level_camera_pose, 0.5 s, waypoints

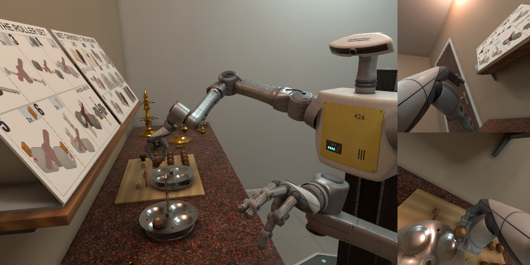R -206 446 1189, -1 100 0, -99 -1 16, 27, tips 15 27 134, 26 71 136, 7 71 135, -11 46 60. L 90 321 465, -76 46 -45, 27 87 42, 104, tips 9 10 133, 25 -111 135, 7 -113 136, -11 -44 71. Base. Camera 558, -1 27 96, 100 5 0
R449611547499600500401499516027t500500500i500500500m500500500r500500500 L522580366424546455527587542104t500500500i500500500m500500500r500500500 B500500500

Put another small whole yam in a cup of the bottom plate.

R461608512500600500400500502012t500512498i499493498m500497499 Li501498499m500501500
